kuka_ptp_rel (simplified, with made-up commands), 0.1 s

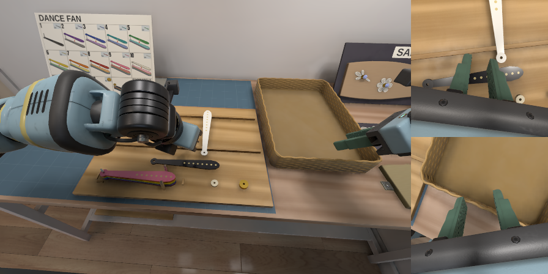R joints 7 115 20 125 -81 41 12, 489 -310 121, 42 29 -86, 56 -83 0, 39. L joints 113 33 -81 123 -121 87 69, 498 73 80, 45 -15 -88, -32 -95 0, 24. Torso joints 335. Base. Camera 215 5 432, 65 4 -76, 6 -100 0

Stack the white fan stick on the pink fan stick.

L: PTP_REL {A1 0.11, A2 -2.95, A3 -0.25, A4 -2.13, A5 -0.98, A6 2.17, A7 3.89}
